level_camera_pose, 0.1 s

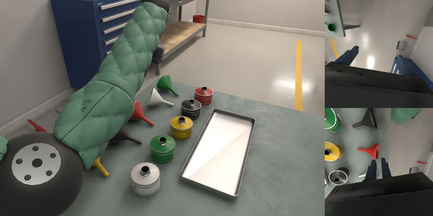R -74 322 642, -26 96 -11, -95 -23 22, 15. L -368 2 1024, 0 100 0, -83 0 56, 110. Camera 460, 1 55 83, 100 -1 0
R482580411474596489405477522015 L408500506500600500417500556110

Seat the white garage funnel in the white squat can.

R487585423471595487405474516015
